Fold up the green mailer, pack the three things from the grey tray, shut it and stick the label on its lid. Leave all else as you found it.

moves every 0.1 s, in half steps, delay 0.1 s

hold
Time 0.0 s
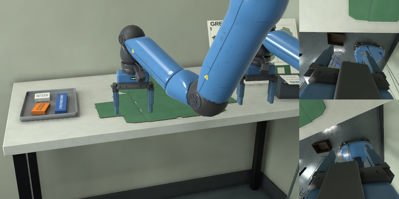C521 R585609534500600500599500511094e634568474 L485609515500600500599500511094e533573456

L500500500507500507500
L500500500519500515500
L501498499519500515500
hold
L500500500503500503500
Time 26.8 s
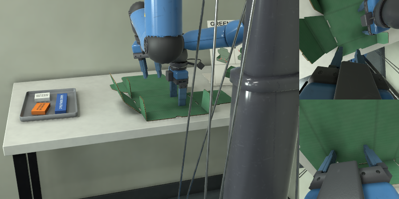C521 R525628588500600500472500596088e582541542 L501596561516597516595489470040e507546475

L491544424504574522500
L490546428495574523500
L488550433490572523500
L487556440488566522500
L488562451489558517500
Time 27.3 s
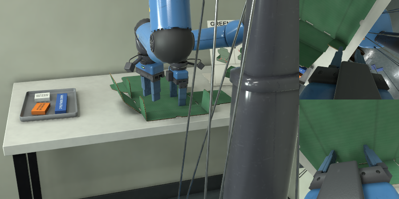C521 R525628588500600500472500596088e582541542 L499608539505599511554507416040e510539456

L492572473493536510500
L494568500
L491524522
L487474535
L486454542
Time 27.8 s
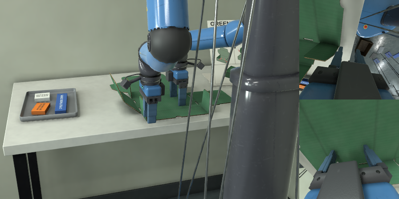C521 R525628588500600500472500596088e582541542 L498623533498600506528506404040e509540456

L487454547
L484462556500500500500
L487470556
L514482521
L543498488507500501500
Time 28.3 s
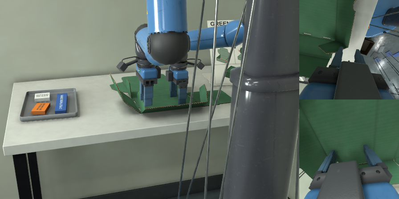C521 R525628588500600500472500596088e582541542 L494611544498600505528505404039e508543464

L557528500522500506500
L554558527533500508500
L538572532531500507500
L520568526523500505500
L504542528513500501500
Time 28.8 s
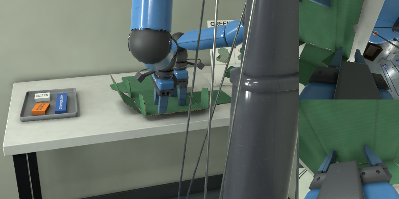C521 R525628588500600500472500596088e582541542 L507620547492597524527525407040e497540458

L494514533506500500500
L490484532504500501500
L490464526504500501500
L489458536509500502500
L485464543
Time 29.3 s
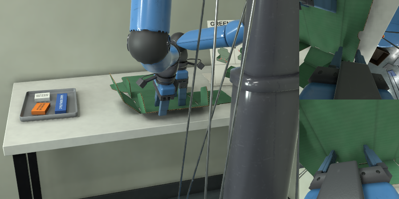C521 R525628589500600500472500596088e582541542 L507621553491594531526533409040e497541460

L484474553494500497500
L483486557481500494500
L485498552474500493500
L489506539471500493500
L493506523481500494500
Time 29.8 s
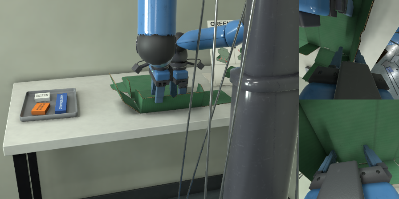C521 R525628589500600500473500596088e582541542 L504615563494597522527523406040e502545472

hold
hold
hold
L499504499494500500460
L501506493490500499500
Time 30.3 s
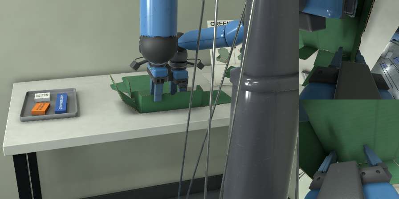C521 R525628589500600500473500596088e582541542 L503616565496599514527514405040e503546479

L502508489489500498500
L504508487488498495500
L500504494490498496500
R503526500 L497502503493500499500
R502506513 L496504507496500499500
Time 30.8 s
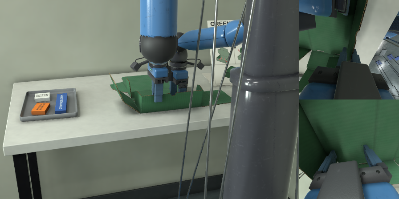C521 R525628589500600500473500596088e582541542 L504617562499600505528505404010e503547480

R501482531 L497504506494500497500
R500466557 L497508503
R500464574 L500514500
R504476588 L500518497
R504488593 L500522497
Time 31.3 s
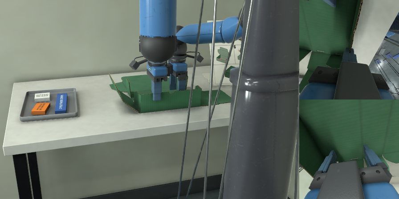C521 R525623600500600500472500596088e580539547 L504617563499600502527503404002e503547482

R504494582
R501498564
R499500537
R499500513
hold
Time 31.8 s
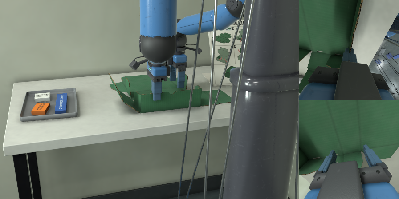C521 R526620617500600500472500596088e573530562 L504617563499600503527503404002e503547483

hold
hold
hold
R497504506
R497504506
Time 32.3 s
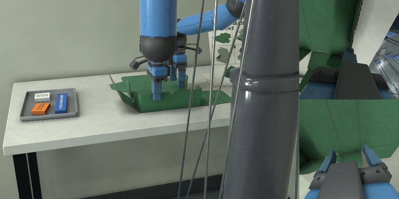C521 R526620618500600500472500596088e573530562 L504617563499600503527503404002e503547483

hold
hold
R499504507
R502504513
R526502519
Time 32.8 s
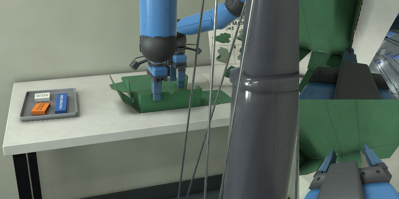C521 R526621619500600500472500596088e572529563 L504617563499600503527503404002e503547483

R549502518
R541502505
R518500492
R505502486
R504500484
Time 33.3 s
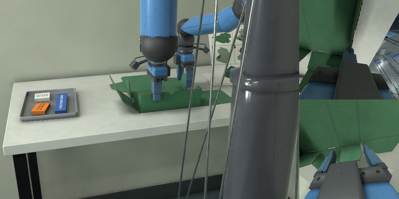C521 R534621619500600500472500596088e578533561 L504617563499600503527503404002e503547483

R503484481
R507470471
R511468461496498499500
R514472456
R515480451494500497500
